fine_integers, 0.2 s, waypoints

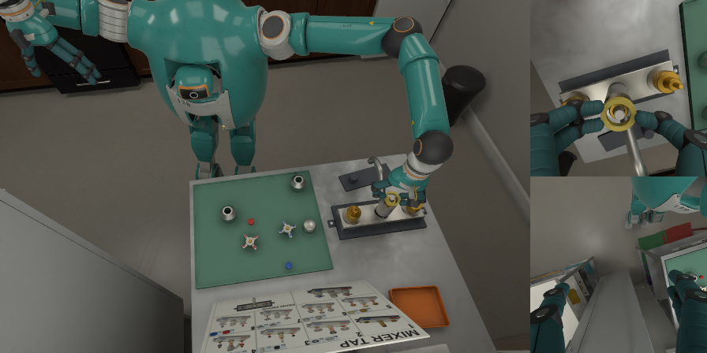R 289 -247 389, 0 0 -100, 0 100 0, 126, tips 0 -75 146, 12 74 147, -12 74 147. L 392 596 128, 2 -2 -100, -7 -100 2, 35, tips 0 27 129, 12 -25 130, -12 -24 130. Base. Camera 795 306 877, -50 -7 -86, -13 99 -1
28864,-24700,38885,0,-31409,-25,12610,0,-7490,14558,1152,7365,14673,-1152,7365,14673,39241,59621,12845,31200,-1113,351,3471,0,2726,12941,1152,-2476,13042,-1152,-2434,12997,0,0,0

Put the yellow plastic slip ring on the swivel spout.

28882,-24694,38878,-2,-31406,-21,12610,0,-7487,14560,1152,7360,14675,-1151,7360,14675,39250,59604,12304,31204,-1113,364,2006,0,2250,12793,1151,-2021,12908,-1151,-2144,12902,15,-1,0
